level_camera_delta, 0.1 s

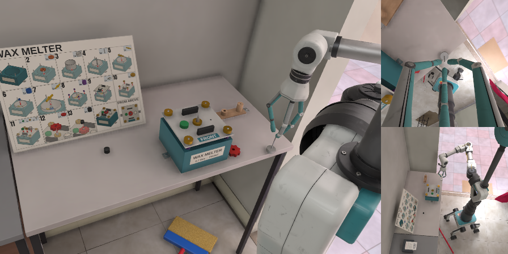R 376 664 820, 0 100 -1, 72 0 -69, 18, tips 0 -15 200, 13 8 200, -13 8 200. Base. Camera 753, 8 64 77, 99 -13 0

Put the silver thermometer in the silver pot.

R500511501500500500499i500500500m500500500 B500500500
